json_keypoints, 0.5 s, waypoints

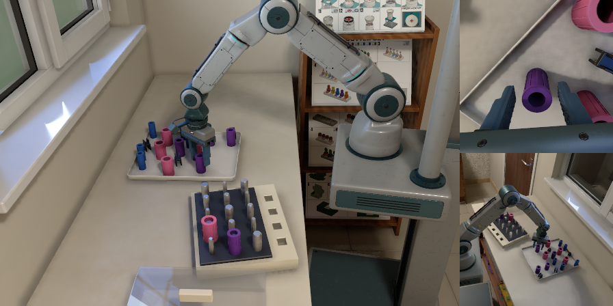R 587 73 53, 0 1 -100, 86 -50 0, 50. Base. Camera 152 1232 841, 24 -81 -53, -97 -25 -5
{"arm": {"points": [587.6, 72.0, 172.9, 557.1, 90.2, 53.1, 617.8, 55.0, 52.8]}, "base": [0.0, 0.0, 0.000]}

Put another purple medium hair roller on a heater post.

{"arm": {"points": [587.7, 71.7, 172.9, 567.7, 84.1, 53.0, 607.4, 60.6, 52.8]}, "base": [-0.1, 0.0, 0.000]}
